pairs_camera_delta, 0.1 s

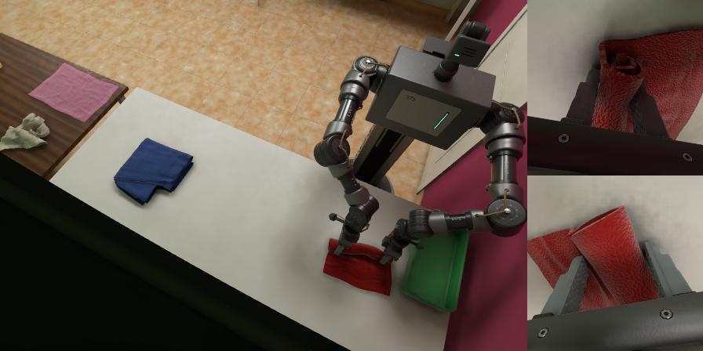R 327 303 1246, -15 68 72, 42 -61 67, 59. L 510 348 1230, -16 70 69, -41 59 -69, 31. Base. Camera 1272, 1 -45 -89

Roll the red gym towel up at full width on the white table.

R: position x=+1 y=-1 z=+3 rotation rx=-0.9 ry=-0.4 rz=+0.2 grip=-10 | L: position x=+0 y=+0 z=+0 grip=-1 | base forward=+0 left=+0 turn_left=+0.0
